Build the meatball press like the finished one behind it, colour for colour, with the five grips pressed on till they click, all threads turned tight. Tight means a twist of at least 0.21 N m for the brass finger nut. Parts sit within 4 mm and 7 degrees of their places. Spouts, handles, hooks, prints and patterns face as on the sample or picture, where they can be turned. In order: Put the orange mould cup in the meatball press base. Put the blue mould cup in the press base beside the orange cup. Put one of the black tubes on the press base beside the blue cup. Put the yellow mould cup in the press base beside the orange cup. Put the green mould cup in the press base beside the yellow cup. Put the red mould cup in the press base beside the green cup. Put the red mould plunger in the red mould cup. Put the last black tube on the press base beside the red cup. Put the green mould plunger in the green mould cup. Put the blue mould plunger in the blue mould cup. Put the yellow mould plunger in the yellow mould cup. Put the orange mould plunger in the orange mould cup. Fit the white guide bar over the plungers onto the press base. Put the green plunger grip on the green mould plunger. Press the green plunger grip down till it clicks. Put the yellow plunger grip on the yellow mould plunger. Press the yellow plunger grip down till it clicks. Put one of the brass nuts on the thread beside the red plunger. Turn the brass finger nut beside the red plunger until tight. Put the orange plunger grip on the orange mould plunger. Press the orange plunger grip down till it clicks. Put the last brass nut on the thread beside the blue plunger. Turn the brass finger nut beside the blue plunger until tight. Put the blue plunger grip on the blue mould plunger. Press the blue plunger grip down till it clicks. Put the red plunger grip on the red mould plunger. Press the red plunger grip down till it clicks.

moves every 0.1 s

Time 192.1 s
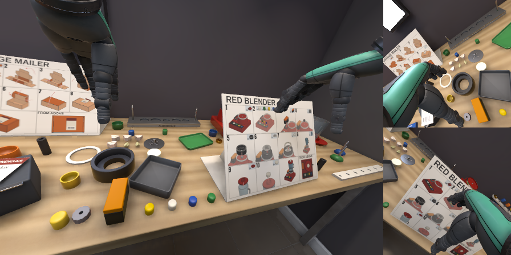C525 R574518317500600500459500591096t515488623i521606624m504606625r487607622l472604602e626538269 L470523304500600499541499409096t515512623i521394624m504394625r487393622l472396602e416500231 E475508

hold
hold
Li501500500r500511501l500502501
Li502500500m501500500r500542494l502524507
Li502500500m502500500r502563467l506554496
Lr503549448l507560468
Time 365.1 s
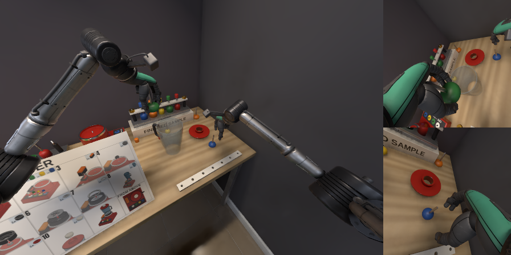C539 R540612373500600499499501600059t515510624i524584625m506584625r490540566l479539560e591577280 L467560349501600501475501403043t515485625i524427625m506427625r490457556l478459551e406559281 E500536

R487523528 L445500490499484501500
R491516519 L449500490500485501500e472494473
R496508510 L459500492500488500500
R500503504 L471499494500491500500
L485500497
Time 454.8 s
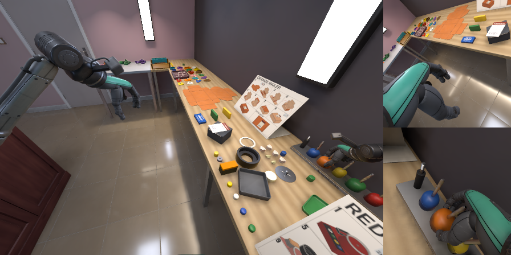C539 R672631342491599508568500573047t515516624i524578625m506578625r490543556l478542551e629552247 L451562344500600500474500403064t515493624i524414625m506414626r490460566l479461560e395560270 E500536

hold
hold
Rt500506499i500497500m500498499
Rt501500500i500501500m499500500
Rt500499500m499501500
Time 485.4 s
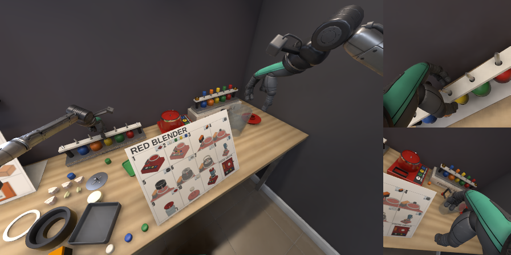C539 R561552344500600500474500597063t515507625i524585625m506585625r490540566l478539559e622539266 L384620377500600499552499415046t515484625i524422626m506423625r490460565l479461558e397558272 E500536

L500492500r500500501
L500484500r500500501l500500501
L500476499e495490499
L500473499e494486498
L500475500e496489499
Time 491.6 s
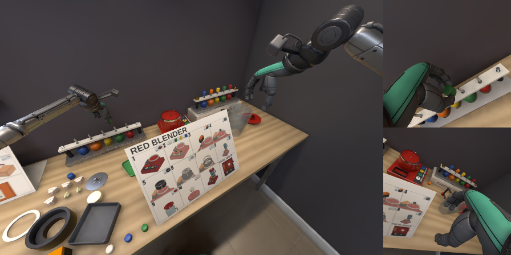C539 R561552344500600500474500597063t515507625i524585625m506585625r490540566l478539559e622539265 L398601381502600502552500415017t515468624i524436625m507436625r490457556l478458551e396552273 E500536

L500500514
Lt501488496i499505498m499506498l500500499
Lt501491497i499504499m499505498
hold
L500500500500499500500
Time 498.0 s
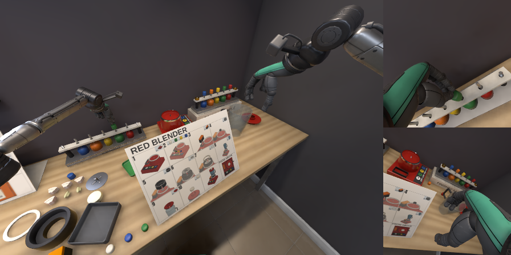C539 R561552344500600500474500597063t515507625i524585625m506585625r490540566l478539559e622539266 L397606386500600500552500415000t515459624i524450625m507450625r490460561l479460555e403554279 E500536

hold
hold
hold
L501501500
L501503501
L501505501
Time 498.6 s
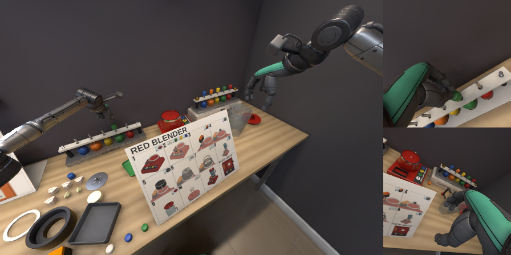C539 R561552344500600500474500597063t515507625i524585625m506585625r490540566l478539559e622539266 L396607386500600500552500415000t515459624i524450625m507450625r490459561l479460555e403554279 E500536

L500505500
L500506499
L499508500t501492497i499504499m499504498
L499508500t501488495i498506498m499506497r500499498l500500499
Lt501488496r500500497l500499498
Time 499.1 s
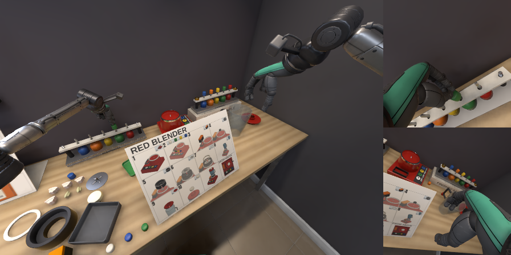C539 R561552344500600500474500597063t515507625i524585625m506585625r490540566l478539559e621539266 L396607387500600501552501415000t515457623i524450625m506450624r490459560l478459554e403555280 E500536

L499508500t501492497i498504498m500506498r500499497
Lt501495499i499503499m500505499r500499499
Lt501494498m500502499l500501500
L499509500t500493498i499504499m499502499
L500511500
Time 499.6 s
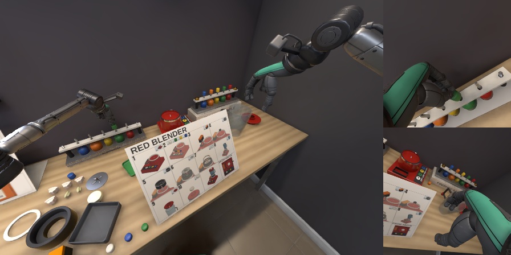C539 R561552344500600500474500597063t515507625i524585625m506585625r490540566l478539559e621539266 L396607387500600501552501415000t515457624i524450626m506451625r490458558l478460553e403555280 E500536

L499514500i499504499r499500501
L499517500t501493497i499504498m500503498
L499517500t501492497m500504498r499500500l501499500
Lt501491497i498505498r500500499l501499499
L498517500i498505498m500506498r500500498
Lt501495499i499503499m500505499r500500499
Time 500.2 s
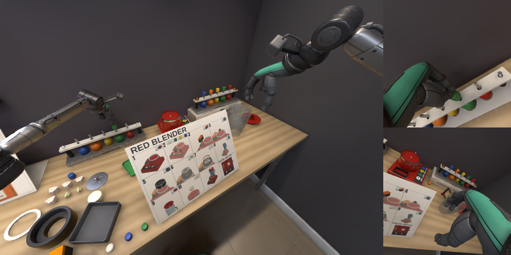C539 R561552344500600500474500597063t515507625i524585625m506585625r490540566l478539559e621539267 L396607387501600502552501415000t515457624i524449626m506451624r490458558l479459552e403555281 E500536

Lt501494498i499504498l500500501
Lt501492497m499505498
L499513500t500494498i499503499m499504499
L499508500r500500501
L499502500r500501502l501501501e498496499
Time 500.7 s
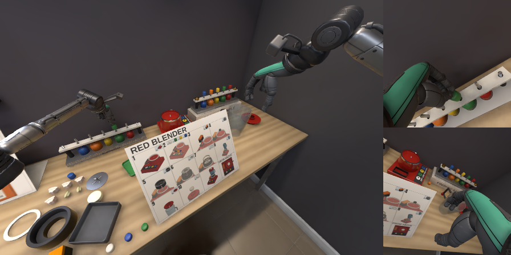C539 R561552344500600500474500597063t515507625i524585625m506585625r490540566l478539559e621539266 L396607387500600501552501415000t515458624i524450625m506452625r490458558l478459553e403555280 E500536

L499496500t501494498m500501499
L499491499t501499500i500498500m501496500r500500502l501500501
L500487499t500510500i500490500m501486500r500500502l501501504
L500486499t500517500i502482501m500482500l500501504
L502488499t500516500i500484500m500484500r500500502l500500503
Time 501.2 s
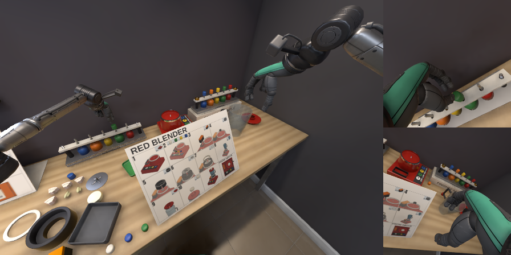C539 R561552344500600500474500597063t515507625i524585625m506585625r490540566l478539559e622539266 L397603386500600500552500415018t515469624i525436626m506436625r490459562l478461557e402552280 E500536

L508490496500502500500r500500502l500500502
L517490492500504500500r500500502
L529488487500507500500r500500502
L538486484500508500500l501500501
L544488481500510500500
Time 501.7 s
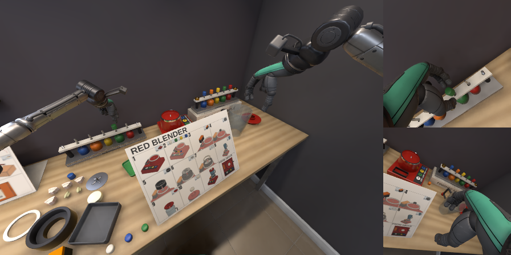C539 R561552344500600500474500597063t515507625i524585625m506585625r490540566l478539559e622539266 L409597381500600501544501410030t515475624i524431625m507430625r490458564l479461559e398552276 E500536

L546492480499511500500r500501501e492497492
L547497479499511500500
L548500480499511500500r500501501
L546508480499511500500
L544515481500511500500
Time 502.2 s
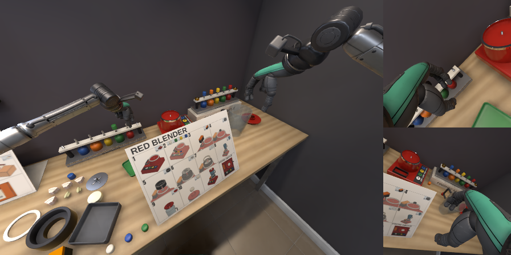C539 R561552344500600500474500597063t515507625i524585625m506585625r490540566l478539559e622539266 L430597372499600500528501404030t515475624i524431625m507430625r490460566l479461560e396552273 E500536

L540521483500510500500
L536523485500508499500
L528519489499506499500
L519515492499504500500e502503502
L510508495500503500500
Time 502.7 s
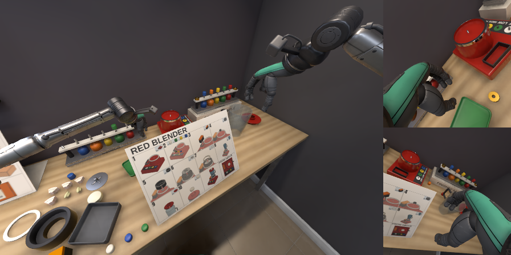C539 R561552344500600500474500597063t515507625i524585625m506585625r490540566l478539559e622539266 L446606365500600500515500401030t515475624i524431625m507430625r490460566l479461560e397556273 E500536

L504503498
hold
L500499500
hold
B499501503
B495504510
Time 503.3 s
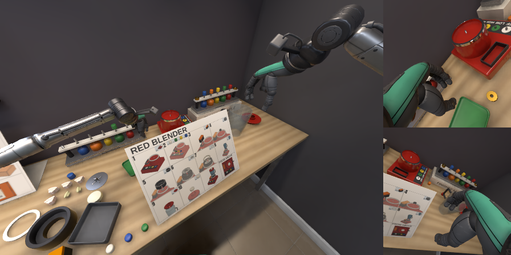C539 R561552344500600500474500597063t515507625i524585625m506585625r490540566l478539559e622539266 L447606364500600500514500401030t515475624i524431625m507430625r490460566l479461560e397556273 E500536

B490509522
B485514534
B480518546
B474521556
B469524566
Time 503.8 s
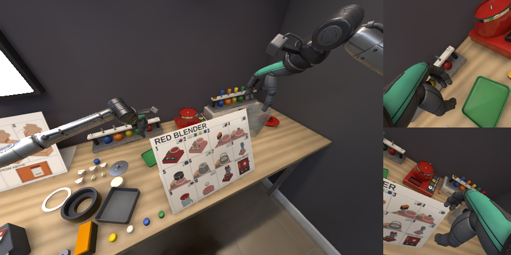C539 R561552344500600499474501597063t515507625i524585625m506585625r490540566l478539559e622539265 L447607364500600500514500401030t515475624i524431625m507430625r490460566l479461560e397556272 E500536

B466527573
B464529579
B462531583
B461531585
B460531585
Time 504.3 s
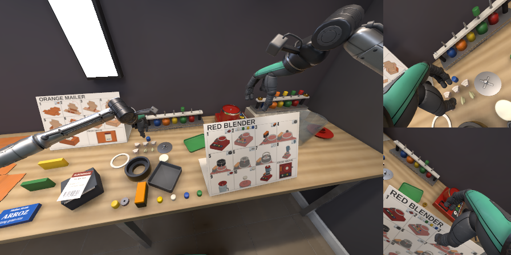C539 R561552344500600499474501597063t515507625i524585625m506585625r490540566l478539559e622539265 L447607364500600500514500401030t515475624i524431625m507430625r490460566l479461560e397556272 E500536

B461531584
B463530581
B466528576
B468525569
B472523560
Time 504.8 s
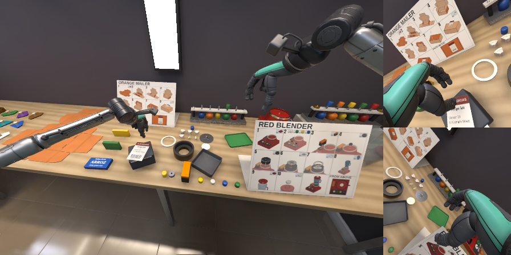C539 R561551344500600500474501597063t515507625i524585625m506585625r490540566l478539559e622539266 L447606364500600500514500401030t515475624i524431625m507430625r490460566l479461560e397556273 E500536

B477519550
B483515539
B488511528
B494506516
hold
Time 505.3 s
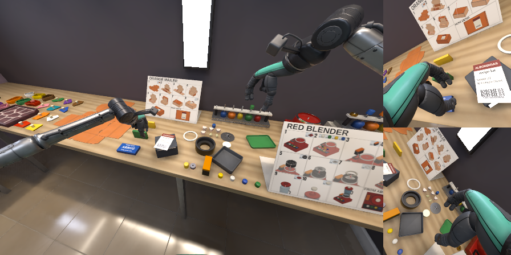C539 R561551344500600500474500597063t515507625i524585625m506585625r490540566l478539559e622539266 L447606364500600501514501401030t515475624i524431625m507430625r490460566l479461560e397556273 E500536

hold
hold
hold
hold
hold
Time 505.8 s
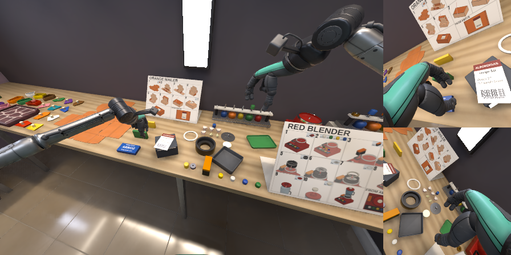C539 R561552344500600500474500597063t515507625i524585625m506585625r490540566l478539559e621539266 L447606364500600500514500401030t515475624i524431625m507430625r490460566l479461560e396556273 E500536

hold
hold
hold
L510500495500502500500t500505500i500496500m500496500
L522500489500505500500
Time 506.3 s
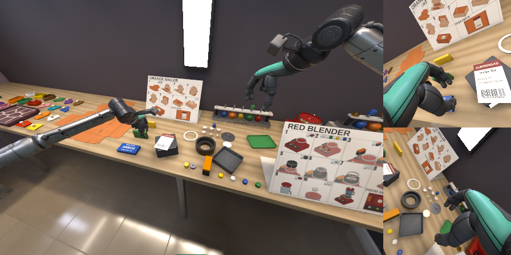C539 R561552344500600500474500597063t515507625i524585625m506585625r490540566l478539559e622539266 L448606364500600500514500401032t515476624i524430625m507429625r490460566l479461560e397556273 E500536

L536500482500508500500
L544499479500510500500
L549500477500512500500
L551500476500512500500e511503510
L550501475500512500500
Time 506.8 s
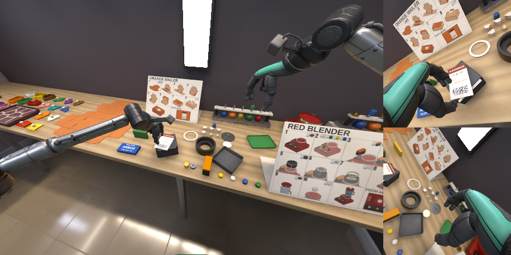C539 R561552344500600500474500597063t515507625i524585625m506585625r490540566l478539559e622539266 L467606355500600500498500400038t515480624i524427625m507426625r490460566l479461560e401558276 E500536

L549504476500512500500
L545517478499511500500
L541529481499509500500
L536537484500508500500
L531536486500507500500
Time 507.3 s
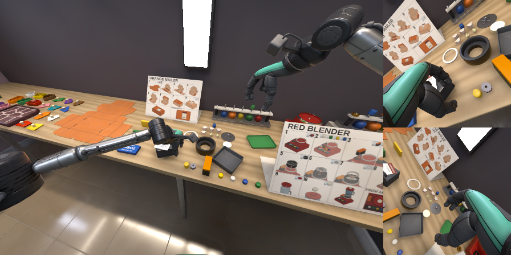C539 R561552344500600500474500597063t515507625i524585625m506585625r490540566l478539559e622539266 L491616343500600500479500402039t515480624i524427625m507426625r490460566l479461560e409565281 E500536

L524530488500506500500e513512503
L517521491500504500500
L509511496
hold
hold
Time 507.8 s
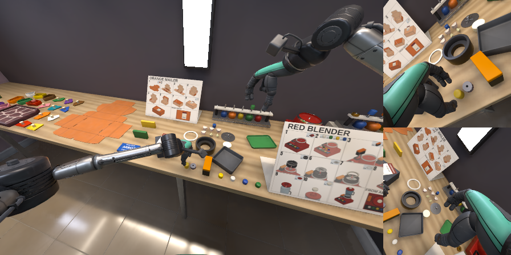C539 R561552344500600500474500597063t515507625i524585625m506585625r490540566l478539559e622539266 L499626339499600500473500404039t515480624i524427625m507426625r490460566l479461560e414569282 E500536

hold
L499509502500500499500
L499519505
L499526505
L500525504
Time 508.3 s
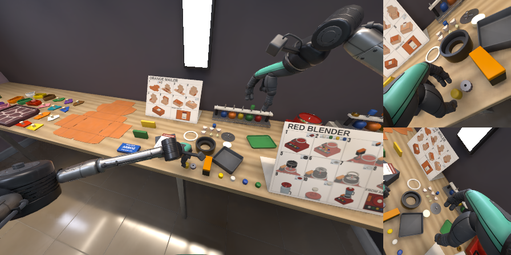C539 R561552344500600500474500597063t515507625i524585625m506585625r490540566l478539559e622539266 L498633341500600500473500404039t515480624i524427625m507426625r490460566l479461560e415571281 E500536

L500524501
L500520500
L500512500
hold
L500500500
Lt500498500i500503500m500502500
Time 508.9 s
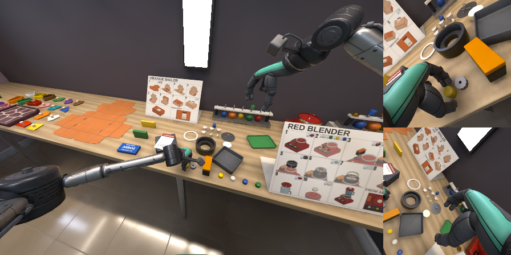C539 R561552344500600500474500597063t515507625i524585625m506585625r490540566l478539559e622539266 L499640341500600500473500404039t515480624i524427625m507426625r490460566l479461560e417575280 E500536

Lt500492500i500508500m500508500
Lt500489500i500511500m500512500
Lt500490500i500505500m500505500
Lt500498500i500504500m500505500
Li499502499m500502499
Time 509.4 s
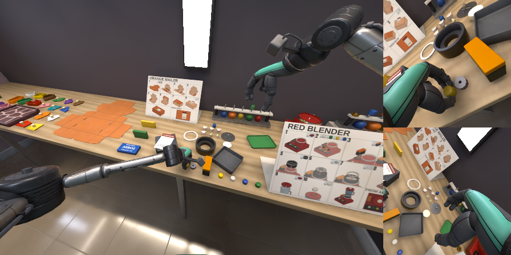C539 R561552344500600500474500597063t515507625i524585625m506585625r490540566l478539559e622539266 L499640341500600500473500404021t515471624i524435626m507435625r490460566l479461560e417575280 E500536

Lt500495498i499506498m499505498r500500498l500500498
Lt501487496i499507498m499506497r500500497
L500499500t501485496r500500497l501500497
L500493500i499507498m500506498r500500497
L500485500r500500497l501500497e497492503
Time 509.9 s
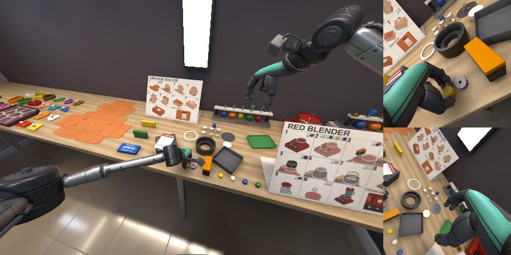C539 R561552344500600500474500597063t515507625i524585625m506585625r490540566l478539559e622539266 L499640341500600500473500404017t516470624i524438625m506438624r490460563l479461557e416574280 E500536

L500477500i499508498r500500497e495489504
L500473499r500500497l500500498e495488504
L500474499r500499497l500500498
L500477500
L500486500r500499498l500499498
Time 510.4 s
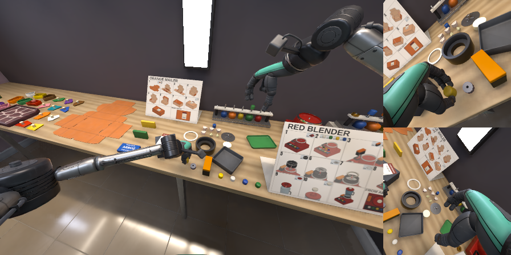C539 R561552344500600500474500597063t515507625i524585625m506585625r490540566l478539559e622539266 L499629341500600500473500404017t515470624i524438625m506438625r490459558l479461553e414570281 E500536

hold
hold
Lr499499499l500499499
hold
L497496502
L492489507500499500500
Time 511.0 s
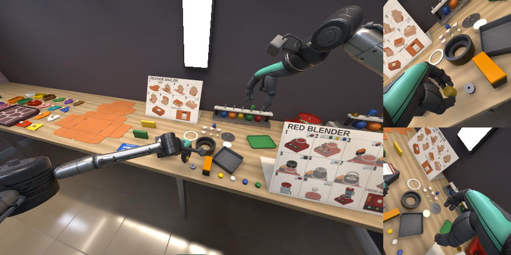C539 R561552344500600500474500597063t515507625i524585625m506585625r490540566l478539559e622539266 L498626341500600500473500404017t515470624i524438625m506438625r490458556l478459551e414569282 E500536

L485479513500498500500
L479471519500497500500
L475465523500496500500
L473463525500495500500
L470469527500495500500e491482502
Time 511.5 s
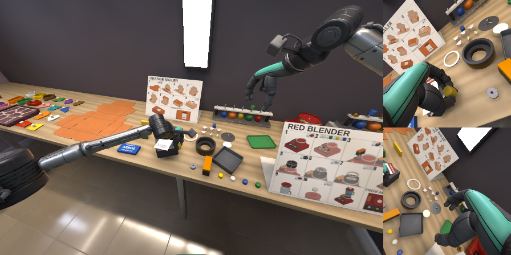C539 R561552344500600500474500597063t515507625i524585625m506585625r490540566l478539559e622539266 L490614350500600500478500403017t515470624i524438625m506438625r490458556l478459551e410562282 E500536

L466480531500494500500e492485501
L463491534500494500500
L461496536500493500500
L461499536500493500500
L462499536500494500500
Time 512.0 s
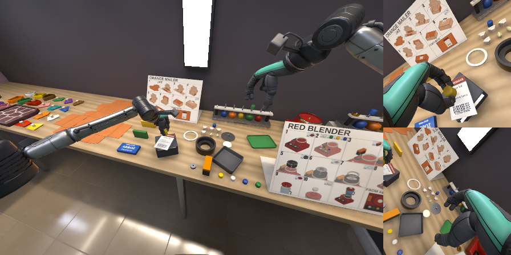C539 R561551344500600500474500597063t515507625i524585625m506585625r490540566l478539559e622539266 L470606368500600500489500401017t515470624i524438625m506438625r490458556l478459551e408557282 E500536

L463499535501494500500
L464500533501494500500
L469500528501494500500
L477500521500496501500
L485499513
